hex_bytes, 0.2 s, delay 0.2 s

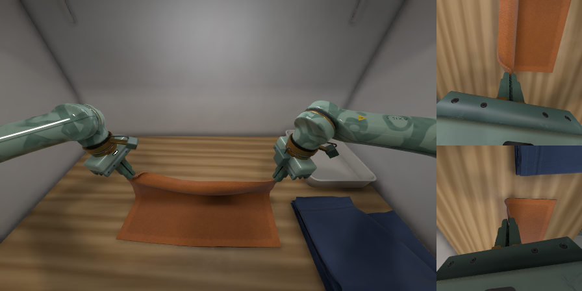R 183 385 308, -14 98 10, 20 13 -97, 3. L -281 391 323, 13 99 10, -26 13 -96, 3. Base. Head 0 40. Camera 1311, 0 65 76, 100 0 0

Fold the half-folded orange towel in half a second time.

7B28DB8367FD821733F288328DB82D8127FF8BEFFF800800800800800
